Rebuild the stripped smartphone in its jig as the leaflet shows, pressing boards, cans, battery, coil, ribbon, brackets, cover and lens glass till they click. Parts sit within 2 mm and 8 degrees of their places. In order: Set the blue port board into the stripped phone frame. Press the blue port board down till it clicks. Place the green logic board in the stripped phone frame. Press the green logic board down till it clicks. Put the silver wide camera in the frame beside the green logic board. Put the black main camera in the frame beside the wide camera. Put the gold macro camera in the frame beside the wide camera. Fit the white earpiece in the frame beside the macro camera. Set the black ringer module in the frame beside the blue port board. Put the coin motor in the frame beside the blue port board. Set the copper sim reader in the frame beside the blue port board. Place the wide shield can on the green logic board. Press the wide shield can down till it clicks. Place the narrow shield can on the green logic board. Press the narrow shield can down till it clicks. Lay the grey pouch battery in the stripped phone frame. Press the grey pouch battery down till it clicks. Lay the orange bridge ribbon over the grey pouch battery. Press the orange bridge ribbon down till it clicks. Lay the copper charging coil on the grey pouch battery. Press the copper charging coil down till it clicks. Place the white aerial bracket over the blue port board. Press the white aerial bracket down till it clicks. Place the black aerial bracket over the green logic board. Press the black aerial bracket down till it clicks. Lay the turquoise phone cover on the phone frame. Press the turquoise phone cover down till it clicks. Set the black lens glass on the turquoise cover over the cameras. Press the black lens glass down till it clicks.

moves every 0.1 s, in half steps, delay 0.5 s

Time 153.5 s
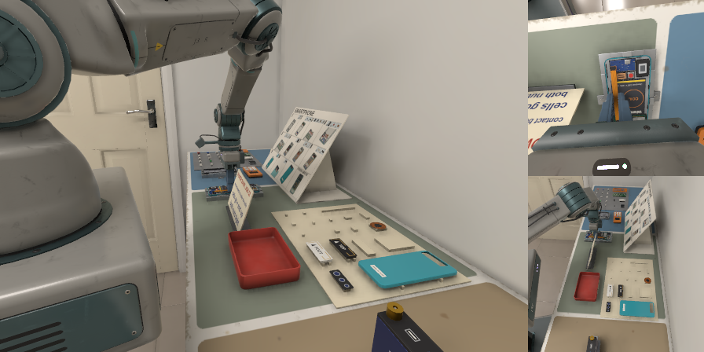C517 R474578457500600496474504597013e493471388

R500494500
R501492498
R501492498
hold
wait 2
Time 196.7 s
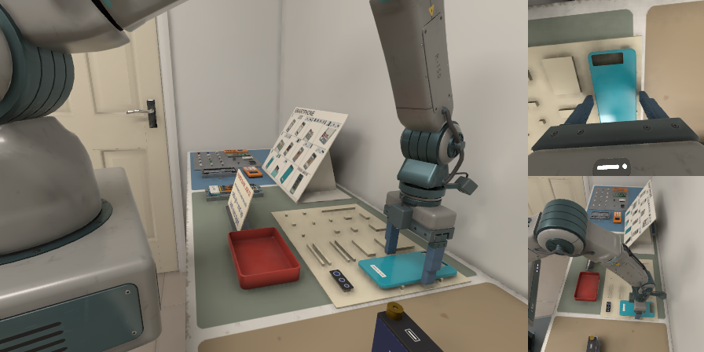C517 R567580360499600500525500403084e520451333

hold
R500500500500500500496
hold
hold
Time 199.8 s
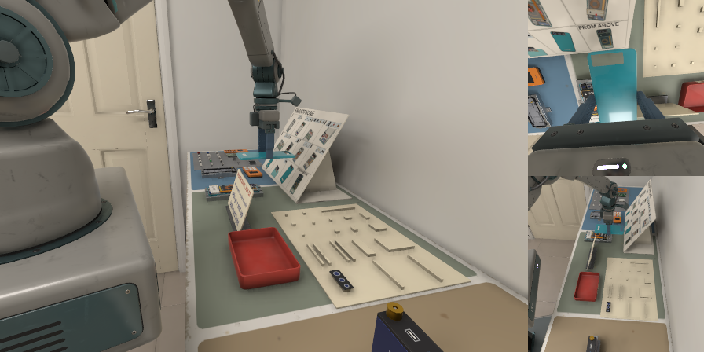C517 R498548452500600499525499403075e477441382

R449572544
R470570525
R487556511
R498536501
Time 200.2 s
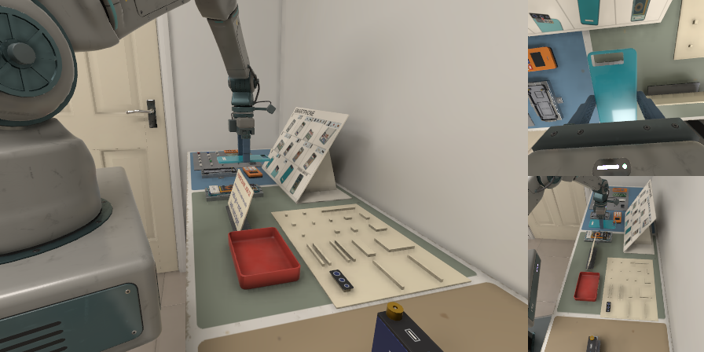C517 R481556467500600499525499403075e468452394

R500520500
R500508500
hold
R501500498
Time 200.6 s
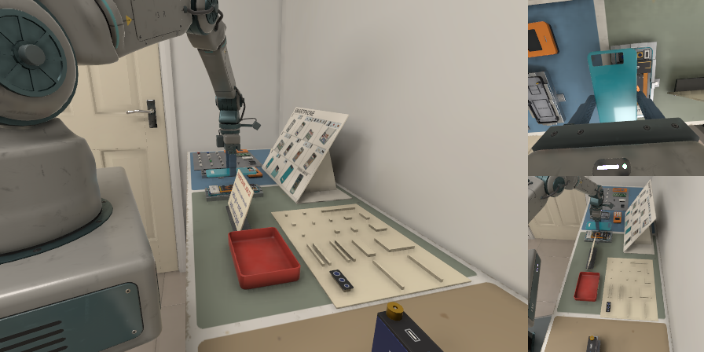C517 R473569474500600499525499403075e464462400

hold
hold
hold
hold
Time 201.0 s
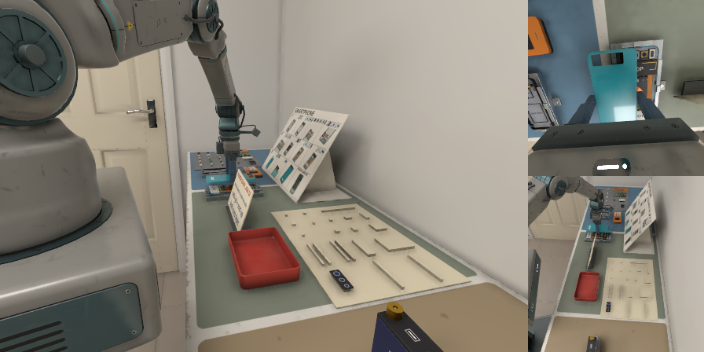C517 R473573474500600499525500403075e464466401

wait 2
R506504479
R511508458e518474486
R516508450e522470481
R513508458
R507510473
R504512486
R502512494
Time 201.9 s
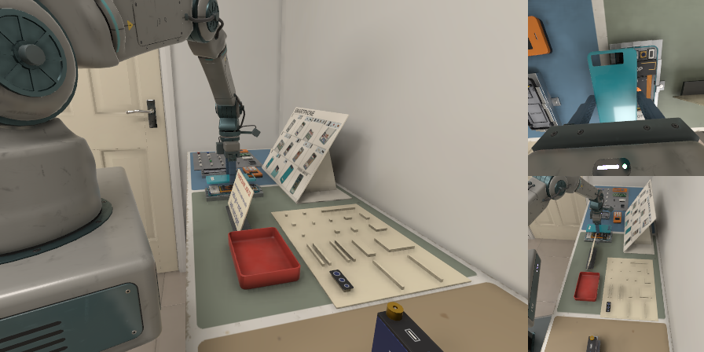C517 R474574471500600499525499403075e465463400

R501510498
R500506500
hold
R500502500
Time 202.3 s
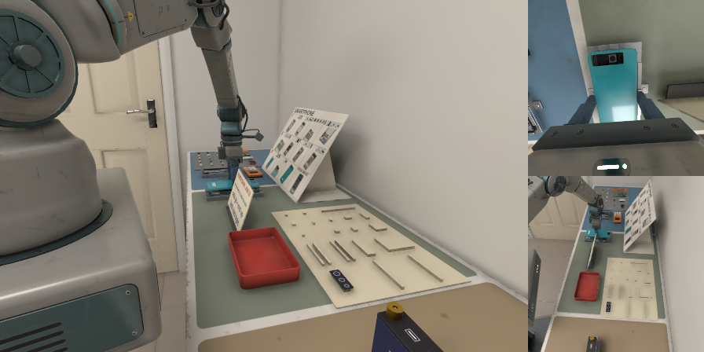C517 R476575464500600500525500403075e468460398

hold
R500502500
R500502500
hold
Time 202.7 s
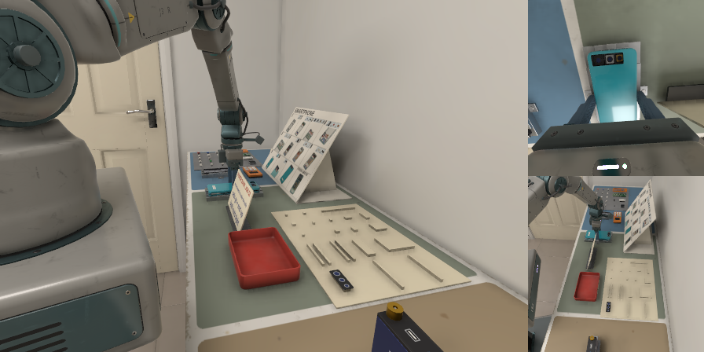C517 R476577463500600499525499403075e468461398

hold
R500502500500500500510
R500502500500500500503
R500498500
R500494500
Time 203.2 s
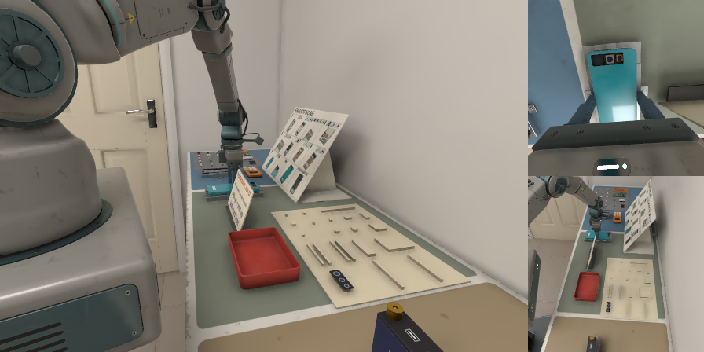C517 R476578463500600499525499403075e468461398

R500490500
R500488500
R500490500
hold
hold
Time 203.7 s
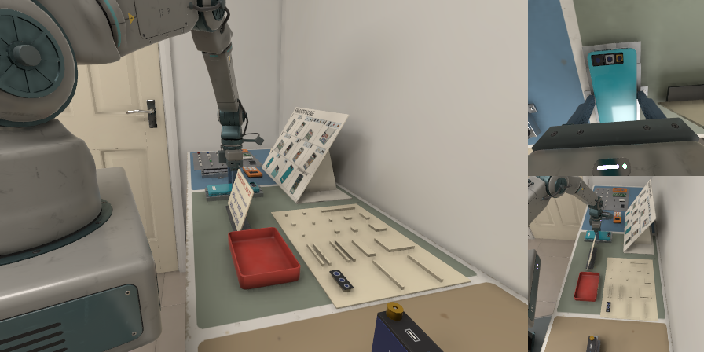C517 R476578463500600499525499403078e468461398

hold
R501500498500500500460
R501500498500500500460
R500500500500500500460
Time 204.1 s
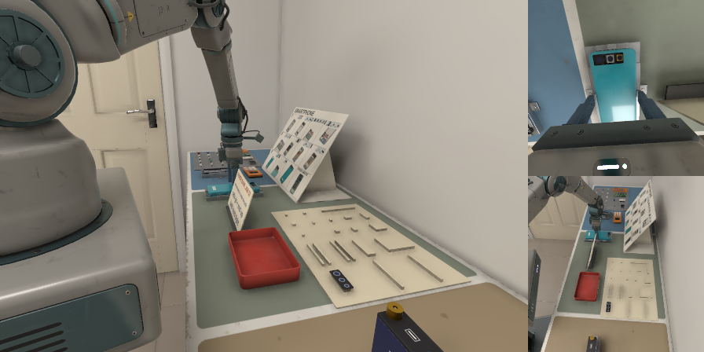C517 R476576463500600499525499403078e468459398

R500500500500500500462
hold
hold
hold
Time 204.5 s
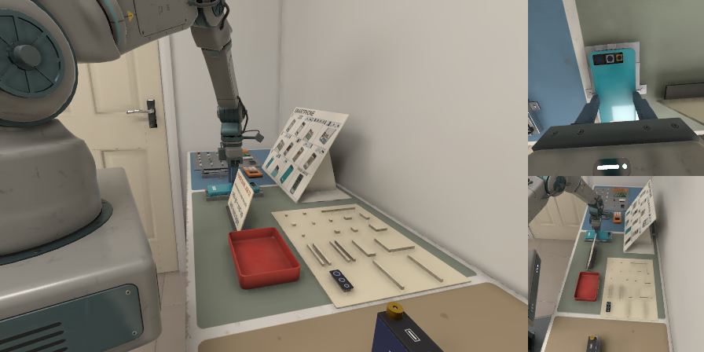C517 R476575463500600499525499403038e468459398

hold
hold
R500502500
hold
hold
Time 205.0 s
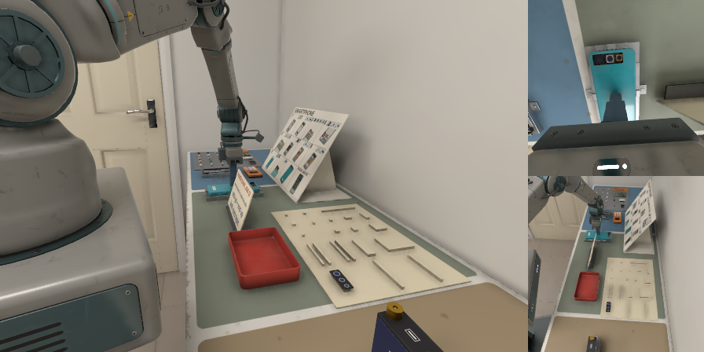C517 R476576463500600499525499403000e468459398

R500502500
R501506498
R501510498
R500514500
R500520500
R500526500
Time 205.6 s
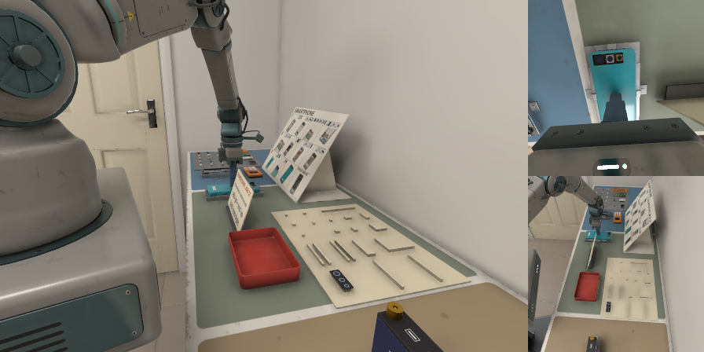C517 R476576463500600499525499403000e468460398

R500530500
hold
hold
R502498499
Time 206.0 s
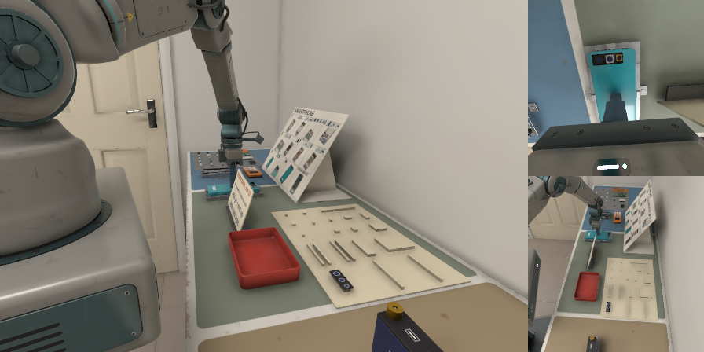C517 R476577463500600500525500403000e468460398

R510472494500498500500
R539454477500486500500
R569450459500472500528
R592462450500466500500
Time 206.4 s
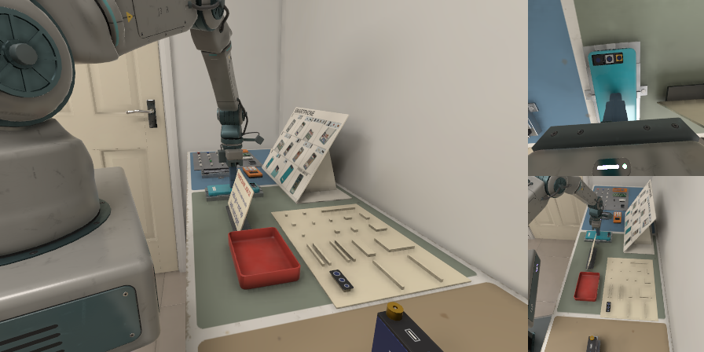C517 R476577463500600500525500403000e468461398

R597472448500464500500
R595476441500466500500
R592478434500468500500
R586482426500470500500e560474440
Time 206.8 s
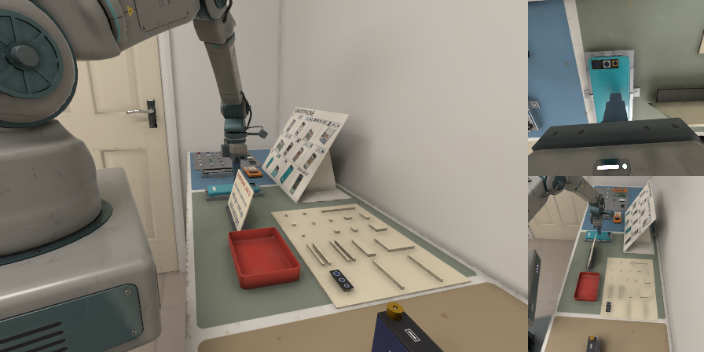C517 R484570459500600499535499406013e472454393

R577486415500468500500e557472435
R563492405500462500500e550470431
R552496398500454500500
R541502393500450500500
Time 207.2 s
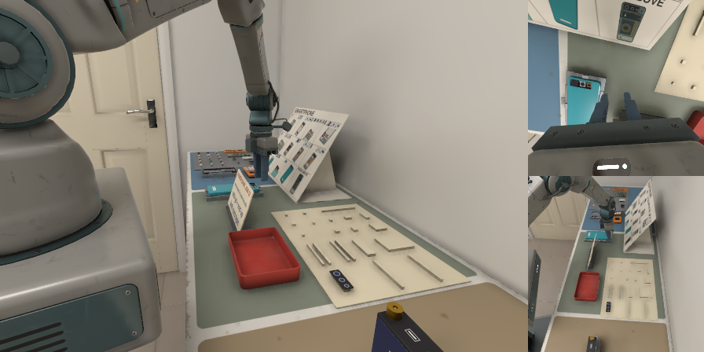C517 R504565446500600500557500418028e485448383

R532506390500452500500
R526508389500456500500
R522506388500460500500
R523508386498462499500
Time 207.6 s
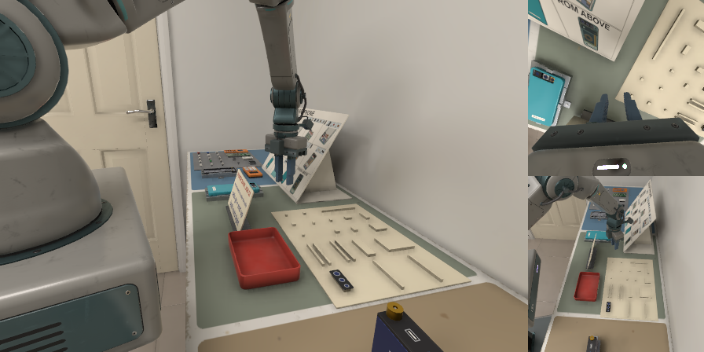C517 R517563427500600500577500437028e496442368

R524508388498464499500
R524508388500464500500
R525508386500462500500
R523508386498462499500
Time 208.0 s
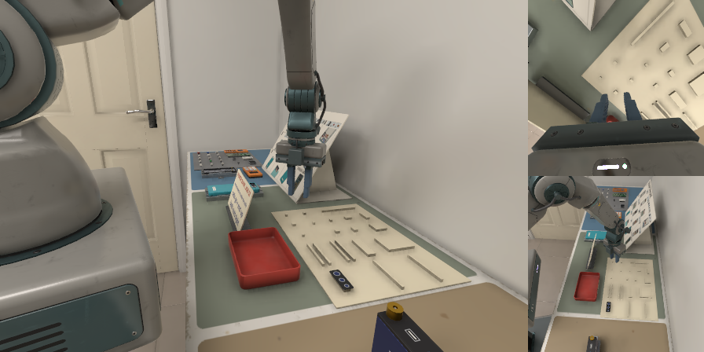C517 R523564404499600501594501465028e502436353

R522508388498462499500e519496416
R524508388500464500500e518498412
R522510394500466500500e514502419
R515516423498476499500e512508449
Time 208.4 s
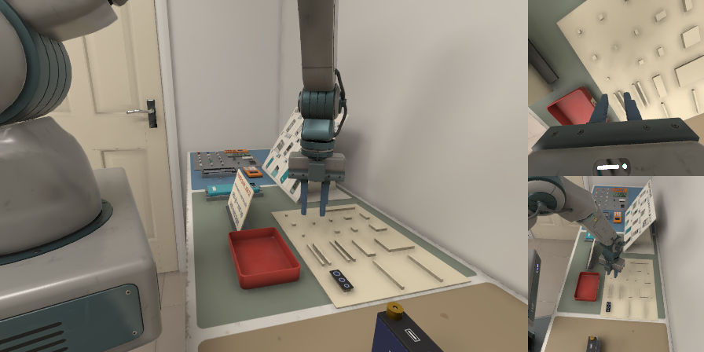C517 R527565383499600501599501488028e505434341

R507524458498486501500e512514478
R504524485
R503518497500498500500
R500508500
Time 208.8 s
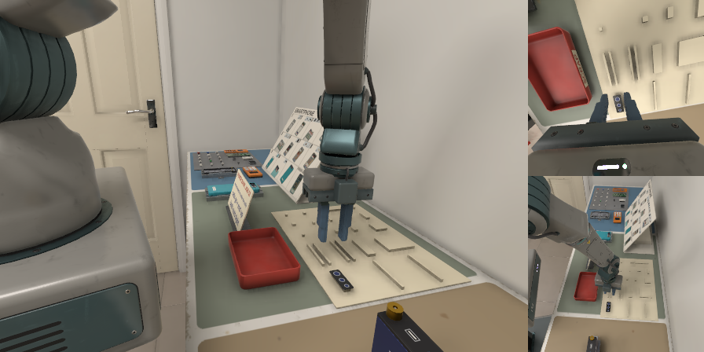C517 R533567357499600501598500518028e509432319

hold
R500500500
hold
hold
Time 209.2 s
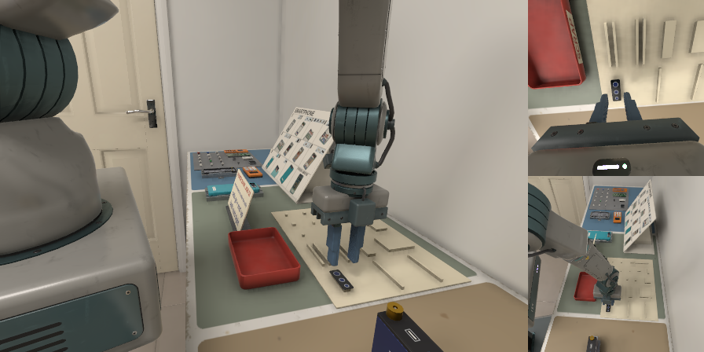C517 R534571351499600500597501525028e511435317

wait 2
R501520498
R501540498
R500540500
R499526502
R500514500
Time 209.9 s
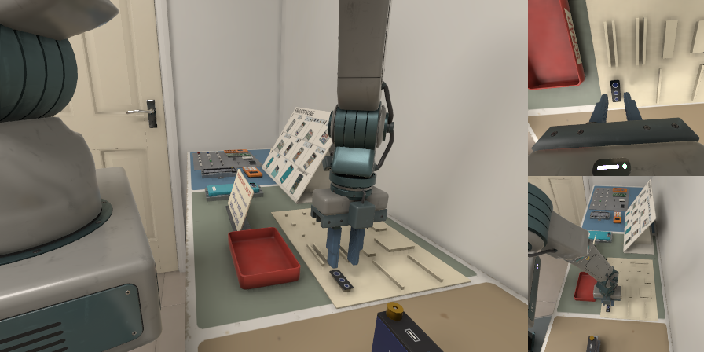C517 R534572351499600500597501525028e512435317

R500508500
R501504498
hold
hold
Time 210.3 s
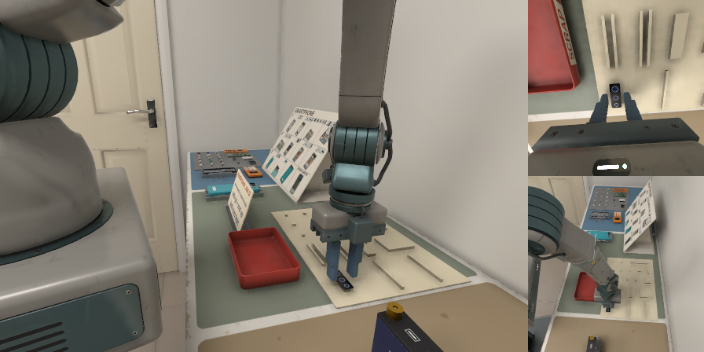C517 R534579351499600500597501525028e515439320

R500500500500500500490
hold
hold
hold
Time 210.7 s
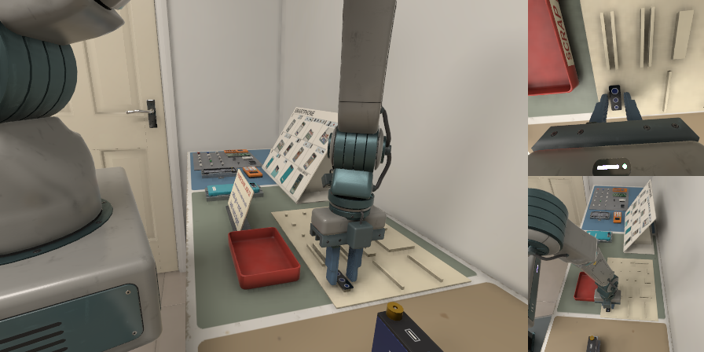C517 R534580351499600500597501525028e516441322

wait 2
R498470506
R494442515
R483440547
R469456583
R463470606
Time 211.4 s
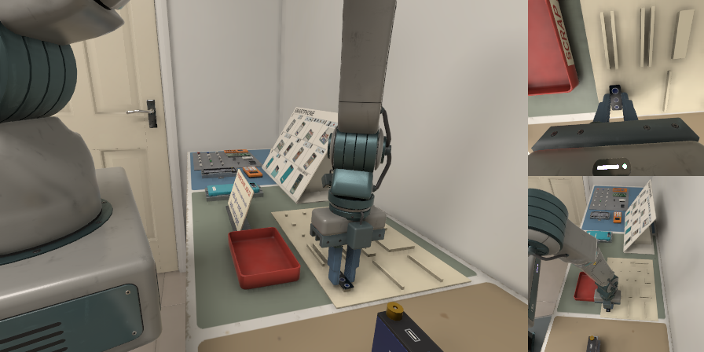C517 R534580351499600500597501525020e516441322

R462478610
R461482607
R461482607e486504560
R461484607e486508558
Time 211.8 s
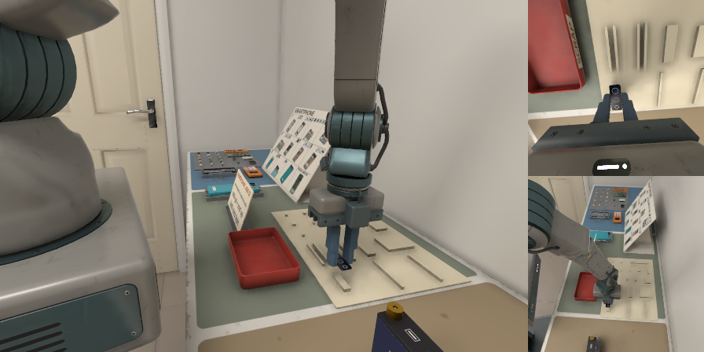C517 R531570357499600500597501525020e510434324

R463486608e485512562
R462488610502500499500e485516564
R460490609e485518564
R460494609e486526567
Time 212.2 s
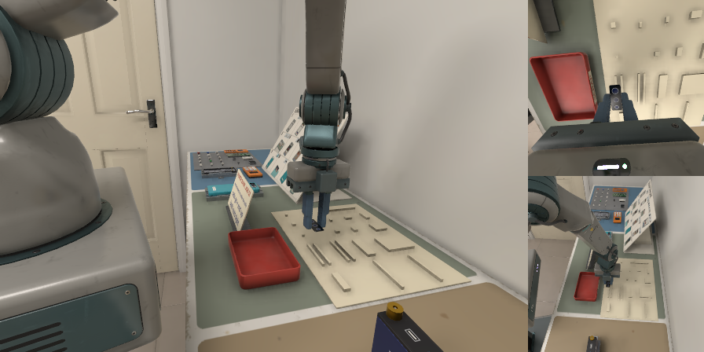C517 R524566380499600500597501525020e506433337

R462498610500500500500
R462502610
R461504607
R461506607500500500500
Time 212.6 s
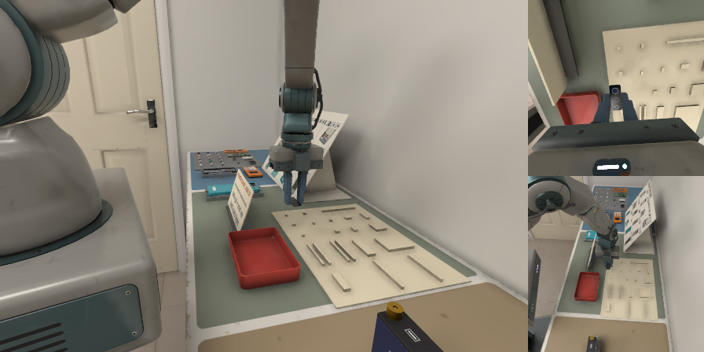C517 R517563400500600500597500525020e504435347

R461508607
R463510608
R463512608
R463512606
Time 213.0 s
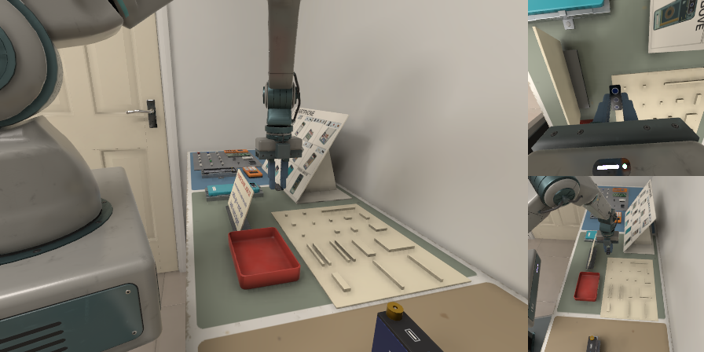C517 R507563426500600500597500525020e500444366

R463512600500500500500
R474518574
R484526545
R495524519
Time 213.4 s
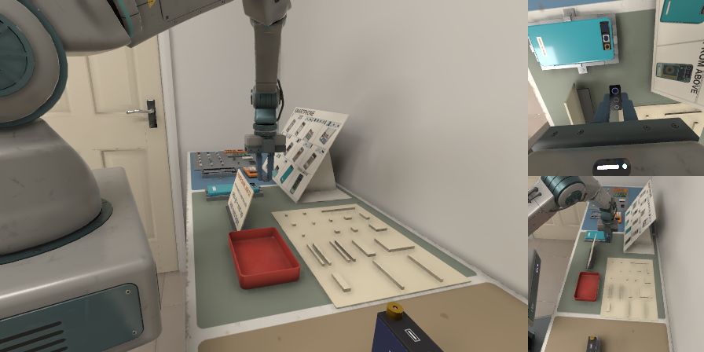C517 R500564446500600499597501525020e495452377

R498516506
R502508501
R502502499
hold
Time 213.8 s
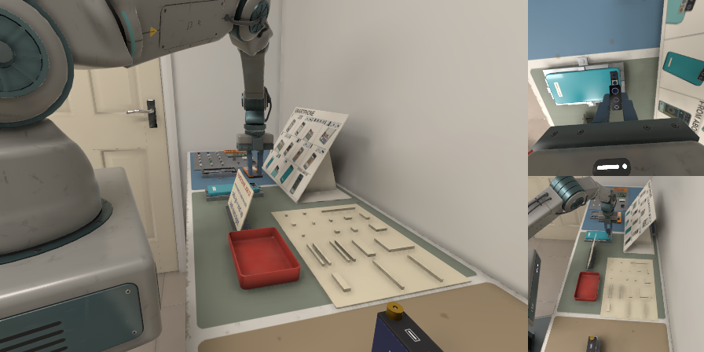C517 R493568468499600499597501525020e487468392

hold
hold
R500500500
hold
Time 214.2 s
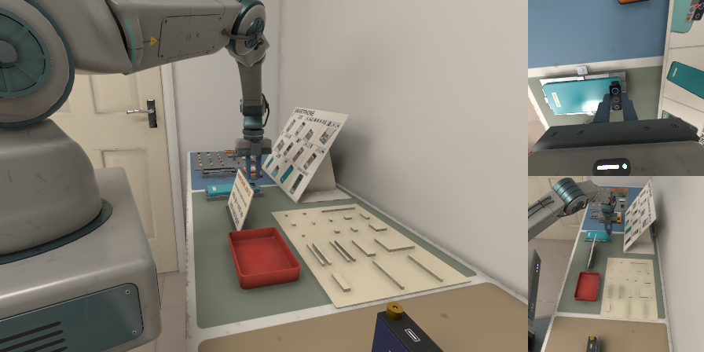C517 R492571469499600499597501525020e486470393

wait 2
R498510499
R498520499e505518503
R499522502
R502516501
R498510499
R498506499
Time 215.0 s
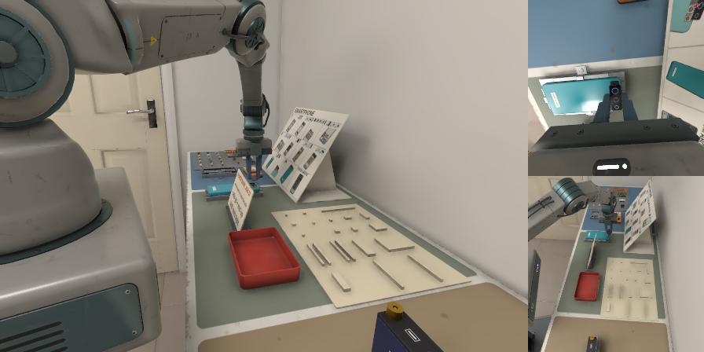C517 R492571469500600499597501525020e486470393

R500504500
R500504500
R500504500
R500504500
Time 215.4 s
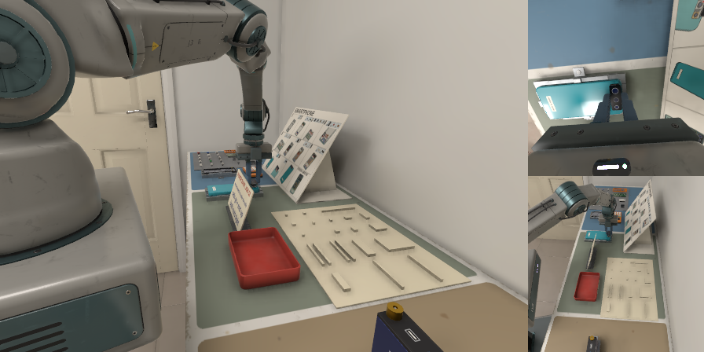C517 R492575469500600499597501525020e487473393

hold
R501500498500500500503
hold
hold
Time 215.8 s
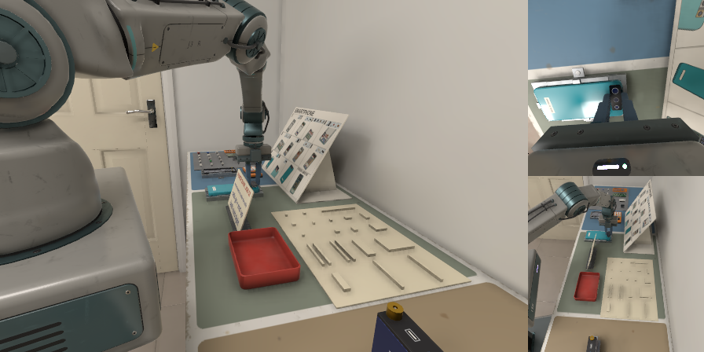C517 R492577469500600499597501525020e487474393

R500496500
R500492500
R500490500
R500490500
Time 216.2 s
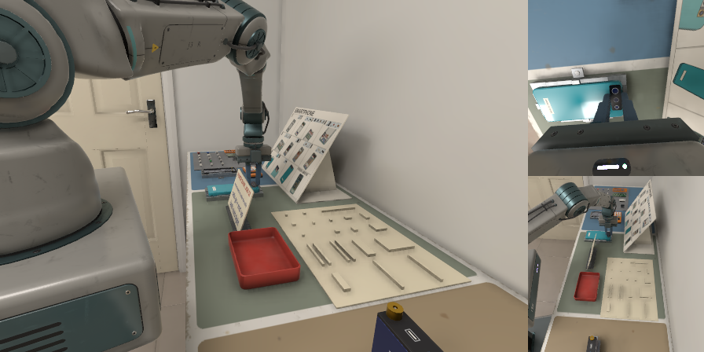C517 R492577469500600499597501525023e487474393

hold
hold
hold
R500500500500500500478
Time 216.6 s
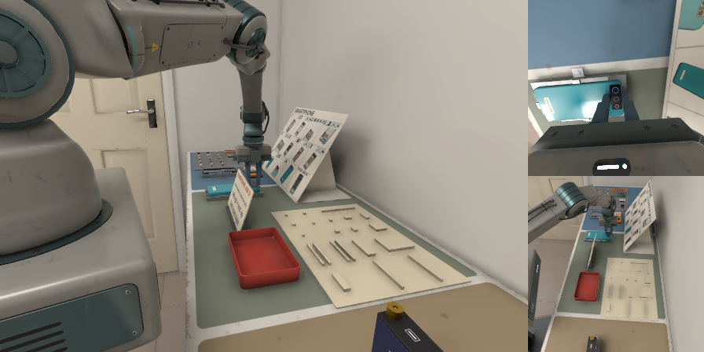C517 R492576469500600499597501525023e487474393

R500502500
hold
hold
R500502500
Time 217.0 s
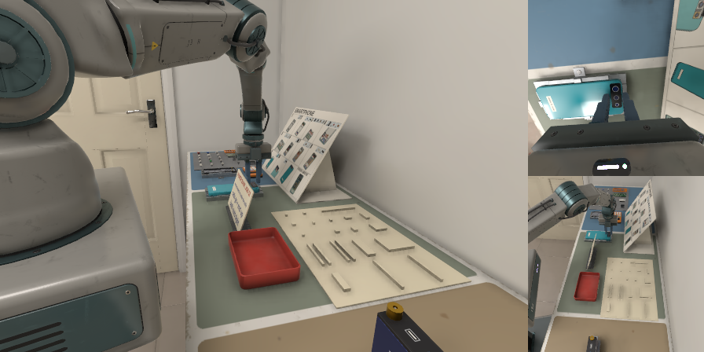C517 R492575469500600499597501525023e487473393

R500508500
R500514500
R500516500
R501522498
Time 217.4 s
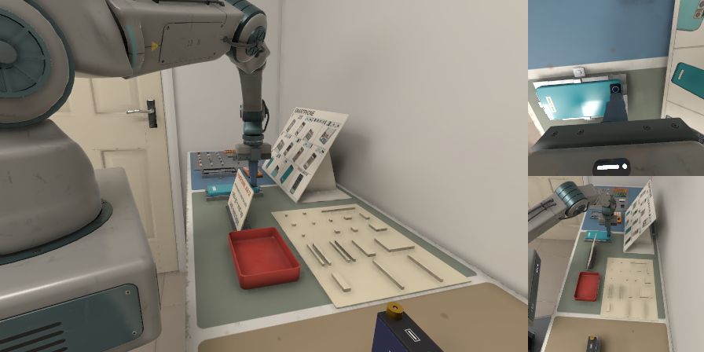C517 R492575469500600499597501525000e487473393

R501528498
R501528498
hold
hold
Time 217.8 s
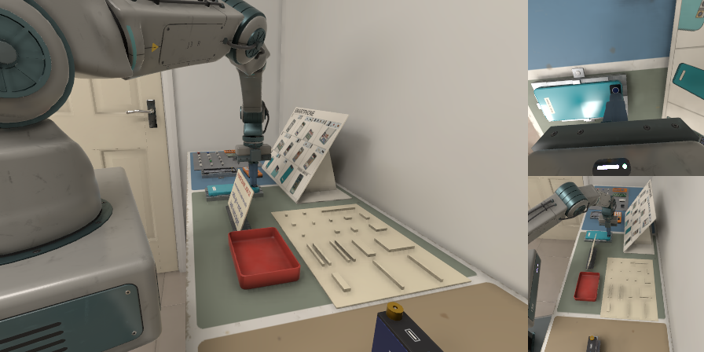C517 R492576469500600499597500525000e487474393

R500500500
R498472499
R490438497
R481412493500500500540
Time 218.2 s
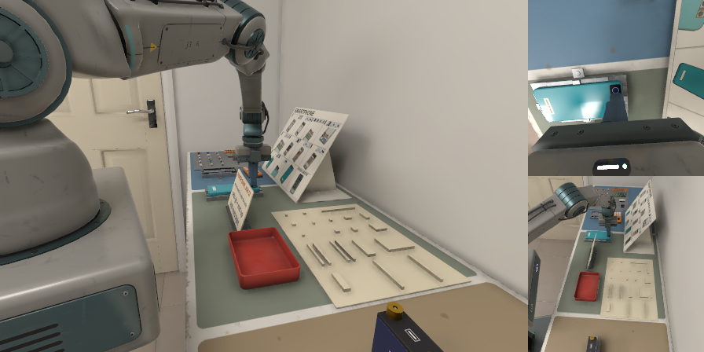C517 R492577469500600500597500525000e487475394

R473414491500500500540
R471426492500500500540
R477446494500500500540
R485464496500500500540
R492482498499500502537
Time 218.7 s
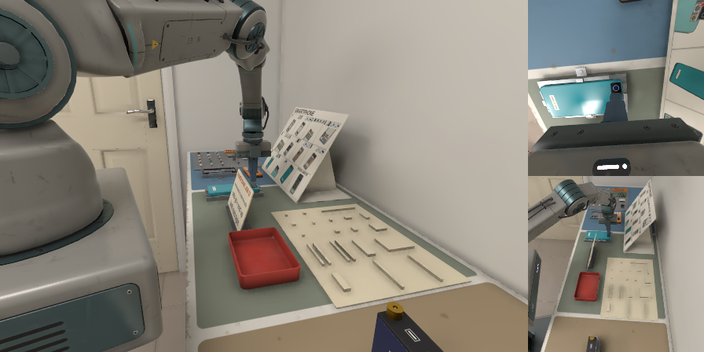C517 R491568469500600499597500525000e486466392

R496490499
R500494500500500500500
hold
hold
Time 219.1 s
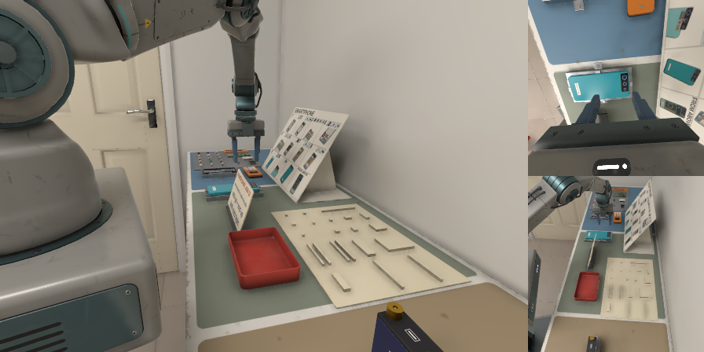C517 R486555468500600499597500525073e484458389

hold
hold
hold
hold
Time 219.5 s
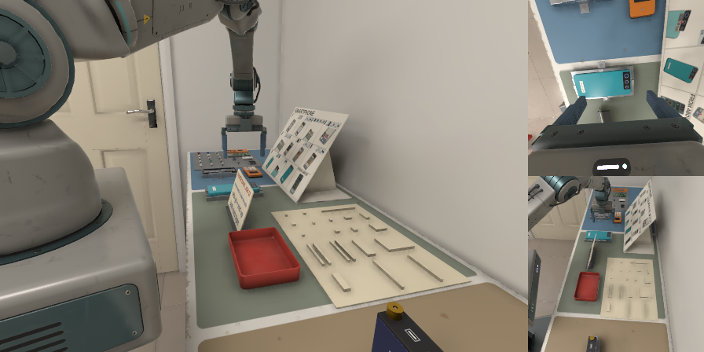C517 R485552467499600499597501525110e483456388

hold
hold
hold
hold
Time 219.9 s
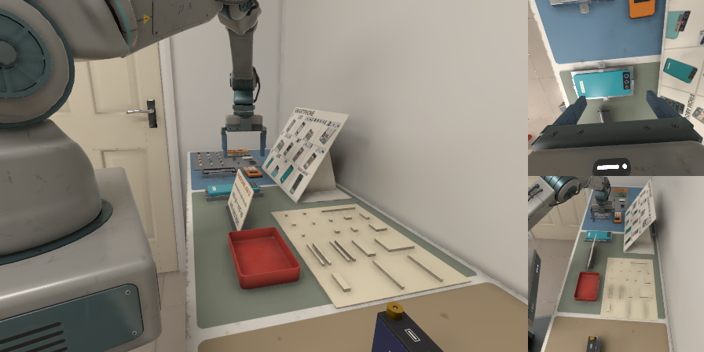C517 R485552467500600499597501525110e483456388

hold
hold
hold
hold
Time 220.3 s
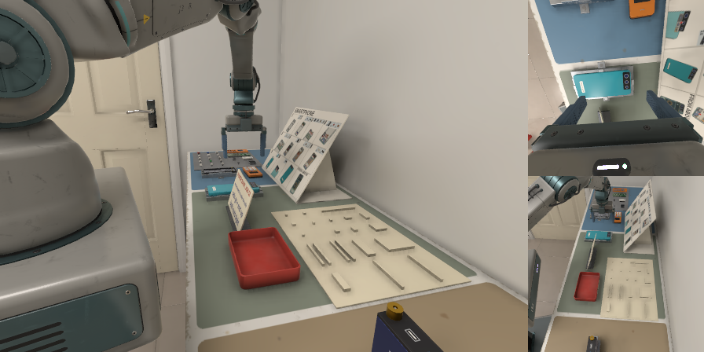C517 R485553467500600499597501525110e483456388

done
